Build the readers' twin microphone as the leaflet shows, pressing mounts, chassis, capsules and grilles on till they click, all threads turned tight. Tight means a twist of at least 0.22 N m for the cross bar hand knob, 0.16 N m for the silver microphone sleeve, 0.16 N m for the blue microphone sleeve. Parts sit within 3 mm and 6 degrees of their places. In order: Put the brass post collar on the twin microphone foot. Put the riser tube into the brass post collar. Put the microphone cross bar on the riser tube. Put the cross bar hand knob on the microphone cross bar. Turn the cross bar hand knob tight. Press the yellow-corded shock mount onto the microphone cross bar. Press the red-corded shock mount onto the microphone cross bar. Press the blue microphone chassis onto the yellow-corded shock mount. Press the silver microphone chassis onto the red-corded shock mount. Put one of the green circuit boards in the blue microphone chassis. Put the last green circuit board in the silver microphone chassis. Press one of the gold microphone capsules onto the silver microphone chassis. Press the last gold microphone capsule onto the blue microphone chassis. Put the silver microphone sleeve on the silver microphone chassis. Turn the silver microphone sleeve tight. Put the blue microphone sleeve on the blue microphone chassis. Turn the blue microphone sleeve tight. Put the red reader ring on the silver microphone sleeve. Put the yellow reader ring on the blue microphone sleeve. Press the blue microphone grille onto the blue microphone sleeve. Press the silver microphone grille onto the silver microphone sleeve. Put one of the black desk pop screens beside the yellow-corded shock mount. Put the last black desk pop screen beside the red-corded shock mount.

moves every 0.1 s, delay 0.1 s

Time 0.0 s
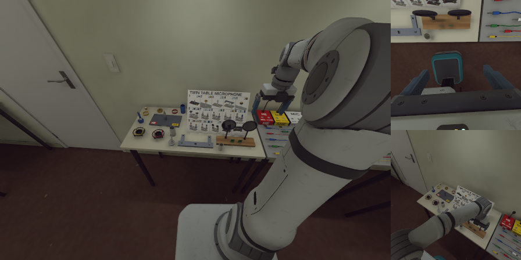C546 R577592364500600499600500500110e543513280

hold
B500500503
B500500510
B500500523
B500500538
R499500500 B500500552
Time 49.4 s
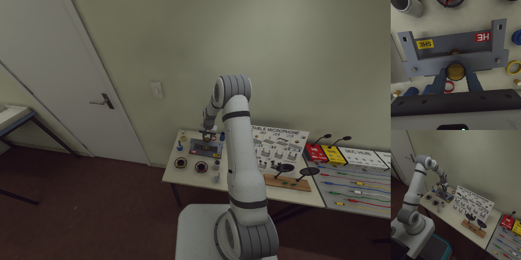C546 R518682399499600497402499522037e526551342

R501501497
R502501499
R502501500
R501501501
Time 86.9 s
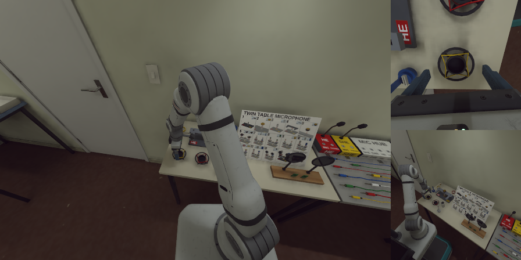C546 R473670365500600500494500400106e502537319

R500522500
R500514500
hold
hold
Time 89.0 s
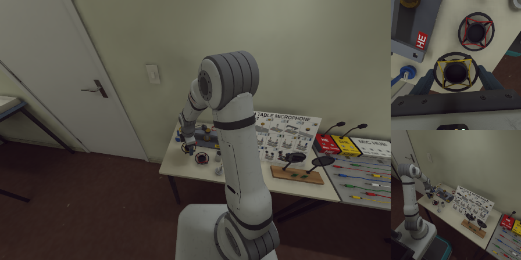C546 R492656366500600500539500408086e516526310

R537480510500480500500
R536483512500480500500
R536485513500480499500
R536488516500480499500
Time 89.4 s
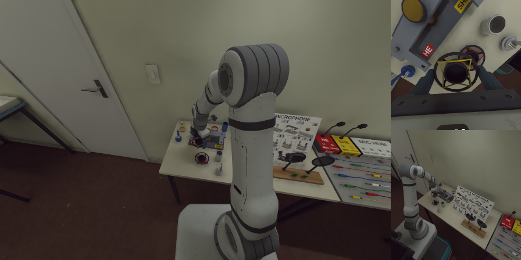C546 R507649370499600500563500422086e524523307

R536491518500480499500
R536494520500480499500
R536497520500480499500
R535499522500480500500
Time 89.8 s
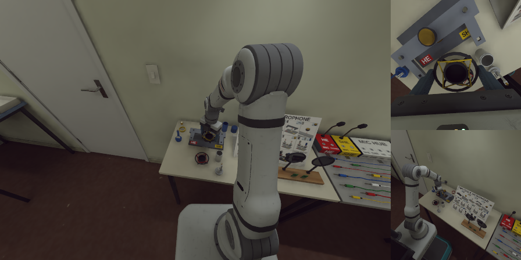C546 R522646378500600500582500443086e530524310

R535500523500480500500
R534501525500480499500
R533501525500480499500
R528502523501483499500
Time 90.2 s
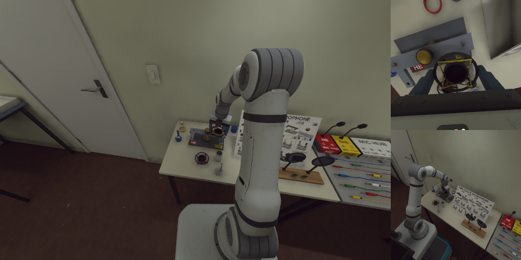C546 R535647388500600499595500469086e536528317

R522502519501486500500
R512501511500492500500
R504500504500497500500
hold
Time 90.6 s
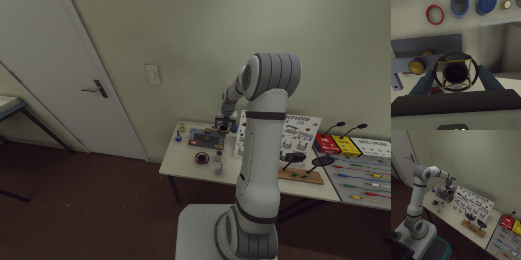C546 R541647394500600499598500482086e539530320

hold
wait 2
R499500500
hold
R499500500
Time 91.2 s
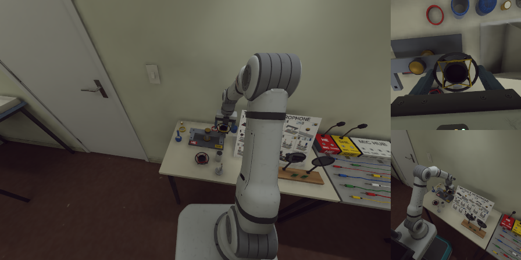C546 R541647394500600500598500481086e539530321

hold
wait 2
R500507501
R500515501499500501500
R500517501
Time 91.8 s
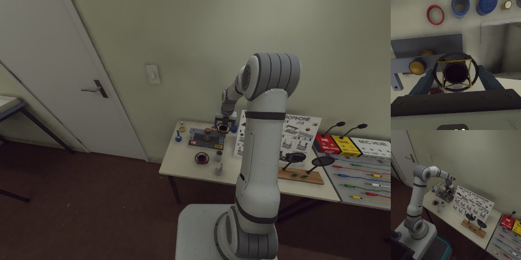C546 R541649394500600500598500481086e539532323

R500513500
R500510499
R500510499
R500511500
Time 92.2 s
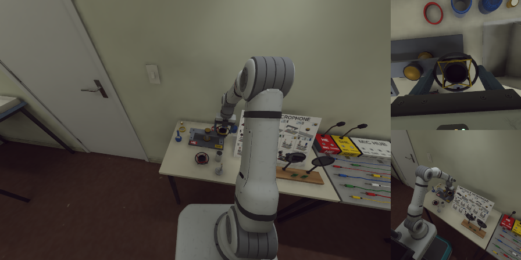C546 R541655394499600499598501481086e539534325

R500511499
R500515500
R500519499
hold
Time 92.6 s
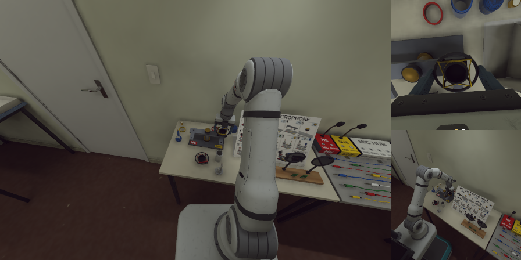C546 R541656395499600500598501481086e539534327

hold
R499516499
hold
R499514499
R499506499
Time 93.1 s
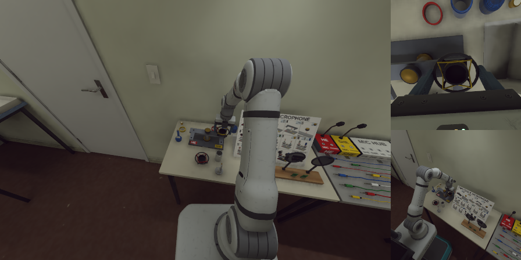C546 R541656395499600500598501481086e539534327

R499499499
R499497499
hold
hold
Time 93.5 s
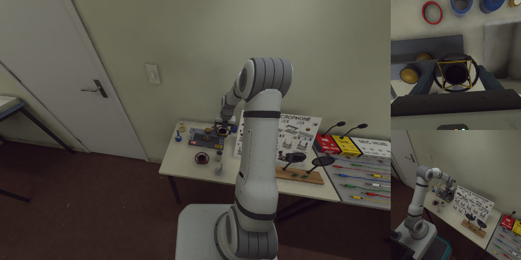C546 R541656394499600499598501481086e539534325

R499497499500500500510
R499497499500500500509
hold
hold
hold
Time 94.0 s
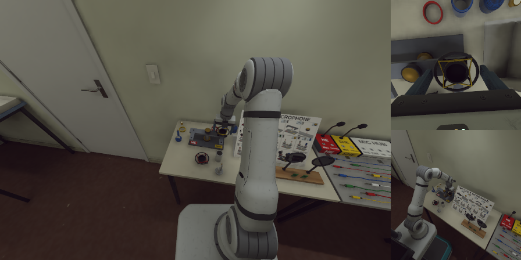C546 R541655394499600499598501481095e539534325

hold
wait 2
R500491500
R499482499
R494479495500498500500
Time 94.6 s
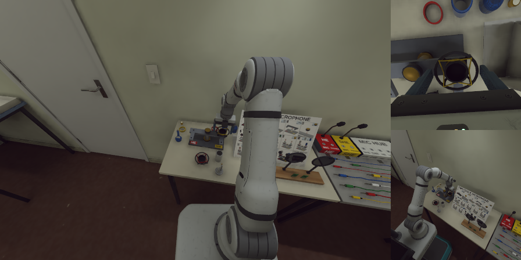C546 R541652394499600499598501481095e539532323

R485484490500497500503
R471490480500496500500
R460493471500495500504
R455498464500493500500
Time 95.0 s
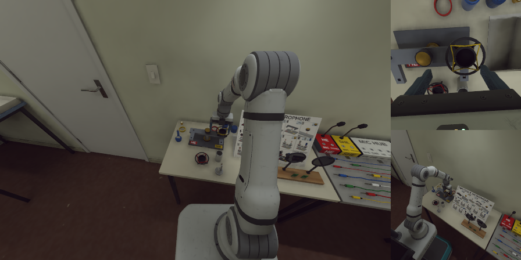C546 R530647386499600499599501487100e534527316

R455505462500491500505
R459517462500489500500
R464527462500487500500
R471535462500489500500
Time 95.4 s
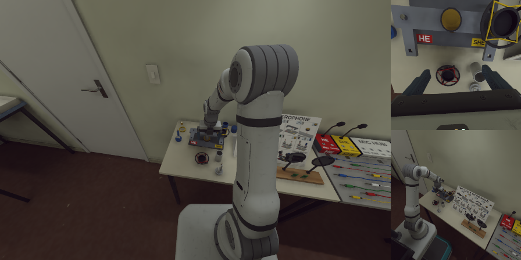C546 R514653371500600500600500502105e527524310

R478537463500491500500
R488533470500495500500
R496525479500497500500
R500514490
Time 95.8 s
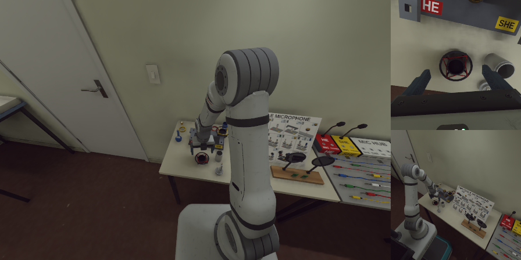C546 R508666358501600500599499511105e521527313

R500505496
hold
hold
R501509500
R501519500
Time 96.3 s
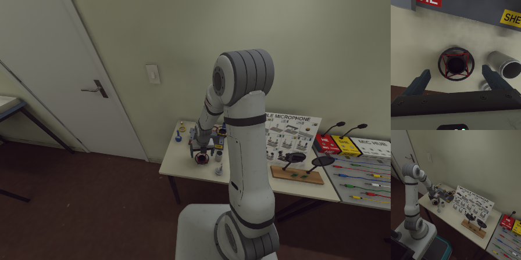C546 R508667357500600500599500511105e521528314

R501524500
R500522501
R500514500
hold
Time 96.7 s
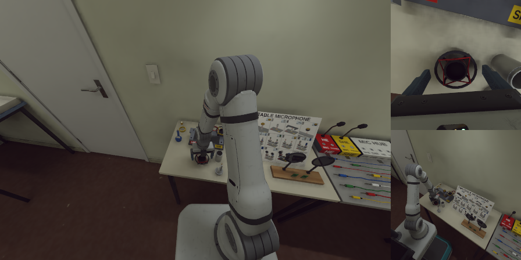C546 R508677358501600500599499511105e519533321

hold
R500499500500499501472
hold
R500500500500500500500
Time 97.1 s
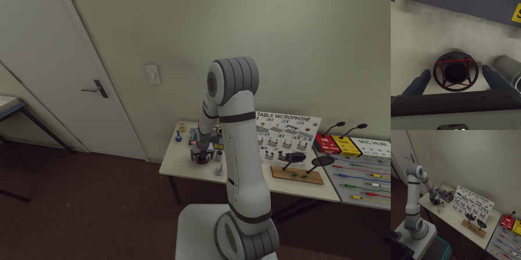C546 R508677358500600500599500512102e519533321

hold
hold
hold
hold
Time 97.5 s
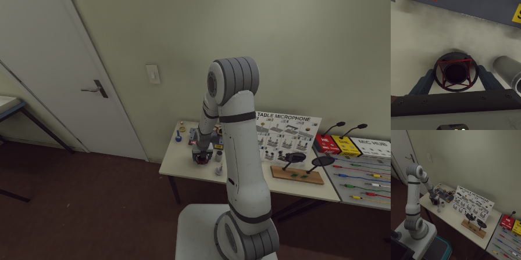C546 R508677357500600500599500512086e519533321

hold
R500491502500501500500
R500480504500503500500
R499468512500505500500
R498461519500506500500
R496458527500507500500
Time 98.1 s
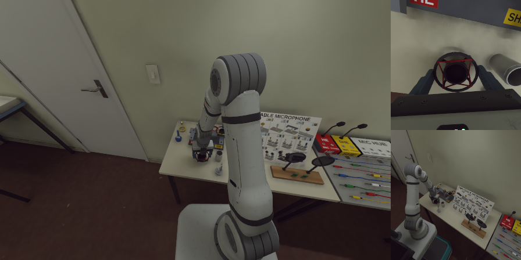C546 R508668361500600500600500507086e521528315

R494460532500507500500
R491466538500508500500
R489472542500508500500
R486480546500508500500
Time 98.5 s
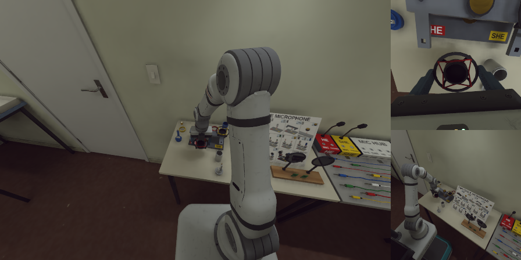C546 R505653375500600500600500496086e522527313

R484487547500508500500
R482493548500507500500
R482495546501506500500
R486497536501504500500
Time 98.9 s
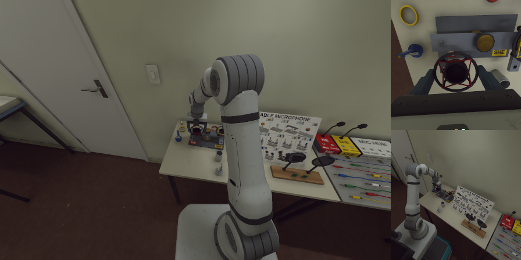C546 R498648394500600499599499486086e518534323

R491498525501503501500
R496499513
hold
hold
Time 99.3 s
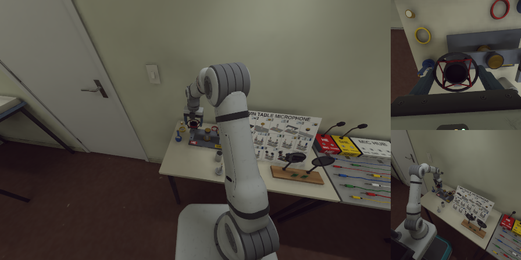C546 R495647403500600500598500482086e517538327

hold
hold
R500508500
R500516500
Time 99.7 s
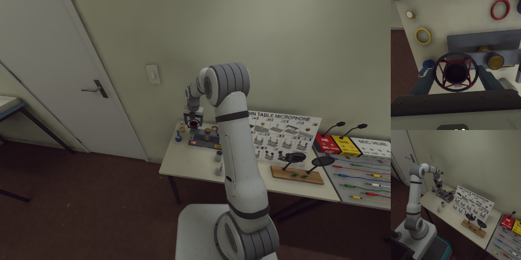C546 R495648403500600500598500482086e517538328

R500518500
R500513500
R500511499
R500511500
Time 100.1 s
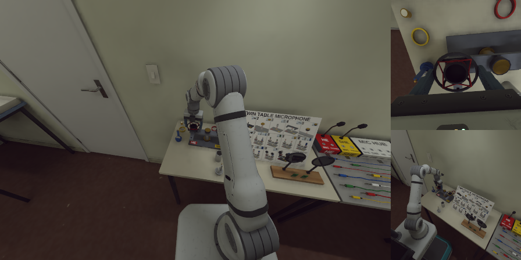C546 R495654403500600500598500482086e516541330

R500510500
R500512500
R500516500
R500519500
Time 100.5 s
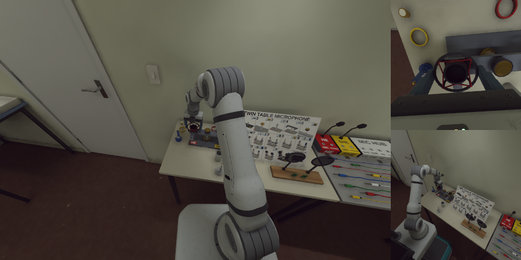C546 R494655404500600501598500482086e516542332

R500520499499500500500
hold
hold
hold
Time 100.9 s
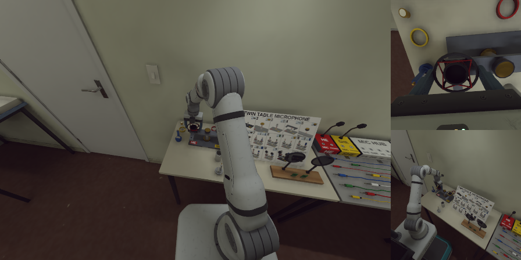C546 R494656404499600501598501482086e516542332

R500507499
R500500499
R500498499
hold
hold
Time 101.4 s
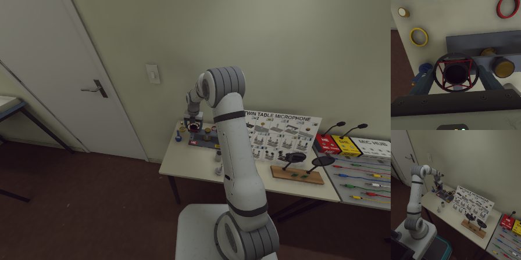C546 R495656403499600500598501482086e516541330

R500498499500500499510
R500498499500500499509
hold
hold
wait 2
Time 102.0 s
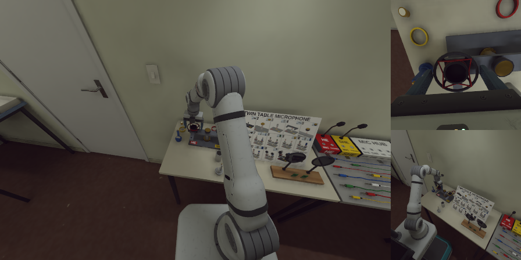C546 R495656403500600500598500482095e516541330

R500500500
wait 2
R500490500
R499481500500502500500
R496476499500509500500
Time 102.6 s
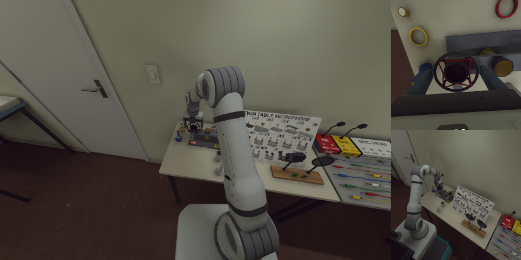C546 R494653403500600500598500482095e517540329

R491479498499516500488
R485482498499520500500
R481484497500522500478
R479489496500522500500
